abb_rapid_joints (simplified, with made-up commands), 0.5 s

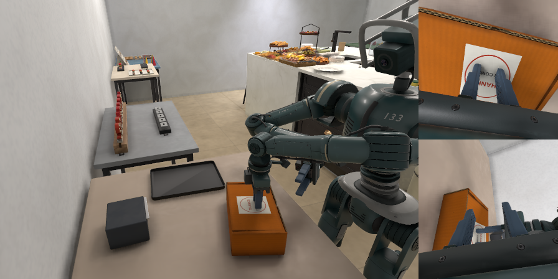R joints 65 34 -99 143 -17 -81 -2, 379 5 170, 84 50 -21, 22 5 97, 45. L joints 102 -2 -111 69 -70 75 44, 488 -58 101, 0 0 -100, 38 92 0, 25. Torso joints 502. Base. Camera 878 512 657, -33 -84 -44, -92 38 -3
T_ROB_R: MoveAbsJ [65.4,34.0,-99.0,143.4,-17.2,-80.6,-1.7], v10, fine, tool0;
T_ROB_R: g_MoveTo 45.3;
T_ROB_L: MoveAbsJ [102.2,-1.8,-111.3,69.4,-70.3,74.7,43.7], v10, fine, tool0;
T_ROB_L: g_MoveTo 25.3;
Set_torso [502.1];
Set_base [0.0,0.0,0.0];

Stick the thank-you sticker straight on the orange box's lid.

T_ROB_R: MoveAbsJ [65.4,34.1,-99.0,143.4,-17.2,-80.6,-1.7], v10, fine, tool0;
T_ROB_L: MoveAbsJ [100.7,-5.1,-110.8,60.8,-69.6,76.9,39.1], v80, fine, tool0;
T_ROB_L: g_MoveTo 25.4;
Set_base [0.1,0.2,0.0];
